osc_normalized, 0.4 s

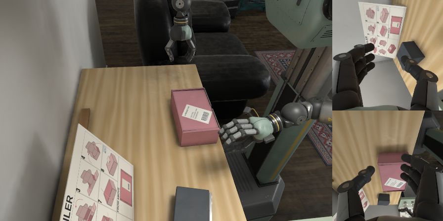R 401 -218 217, 0 17 -98, -100 3 1, 54, tips 0 -37 145, 23 36 146, 0 35 147, -23 35 147. L 365 268 207, 95 10 -30, -30 4 -95, 54, tips 0 37 145, 23 -35 147, 0 -35 147, -23 -35 147. Base. Camera 682 701 852, -17 -68 -72, -98 21 3

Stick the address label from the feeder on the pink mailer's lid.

[-0.087, 0.487, -0.251, -0.200, 0.103, -0.027, 0.13, 0.000, 0.000, 0.000, 0.000, 0.000, 0.000, 0.000, 0.000, 0.000, 0.000, 0.000, 0.000, -0.054, -0.450, -0.074, 0.033, 0.271, -0.376, 0.33, 0.000, -0.041, 0.000, 0.000, 0.045, 0.000, 0.000, 0.042, 0.000, 0.000, 0.045, 0.000, 0.000, 0.000, 0.000]
